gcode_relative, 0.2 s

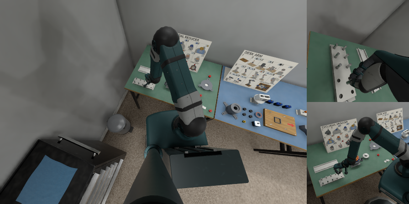R 521 181 96, 0 0 -100, 94 34 1, 0, tips 16 38 124, 24 51 126, 7 55 125. Base. Camera -4 170 926, 36 -2 -93, -7 -100 0

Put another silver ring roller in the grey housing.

G91 G1 X0.8 Y-36.9 Z28.4 A0.1 B-0.1 C-3.9 S0.0
